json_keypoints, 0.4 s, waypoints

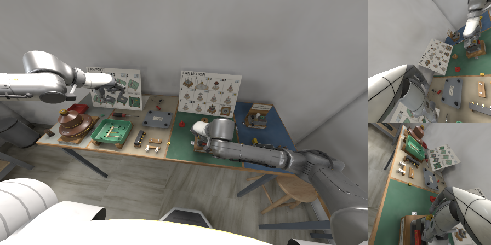R 516 -23 124, 19 -14 -97, 60 80 0, 10, tips 17 32 122, 18 69 124, 7 47 79, -11 43 71. L 547 383 329, 26 8 -96, -71 69 -14, 21, tips 16 -25 122, 17 -77 124, 7 -47 80, -11 -44 71. Base. Head 7 49. Camera 132 12 681, 65 8 -75, 13 -99 0
{"right": {"points": [493.6, -7.2, 240.5, 506.9, -35.5, 123.7, 524.9, -11.4, 123.8], "thumb": [16.6, 31.9, 122.2], "index": [17.8, 69.4, 124.1], "middle": [7.0, 46.8, 79.4], "ring": [-10.6, 43.1, 70.9]}, "left": {"points": [515.4, 373.6, 444.6, 532.8, 397.0, 326.4, 561.6, 368.9, 332.1], "thumb": [15.5, -24.8, 121.7], "index": [17.0, -76.6, 123.8], "middle": [6.6, -46.9, 80.1], "ring": [-10.6, -43.6, 71.3]}, "base": [0.0, 0.0, 0.000], "head": [0.129, 0.850]}

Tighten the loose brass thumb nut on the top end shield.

{"right": {"points": [505.5, -25.4, 240.5, 519.2, -54.7, 123.9, 537.4, -30.3, 123.9], "thumb": [17.0, 32.6, 122.2], "index": [17.6, 69.0, 124.0], "middle": [6.9, 46.8, 80.1], "ring": [-10.6, 43.1, 71.1]}, "left": {"points": [514.8, 374.0, 444.7, 532.2, 397.4, 326.6, 561.1, 369.3, 332.3], "thumb": [15.3, -24.8, 121.7], "index": [17.0, -76.5, 123.8], "middle": [6.6, -47.0, 79.6], "ring": [-10.6, -43.6, 71.4]}}
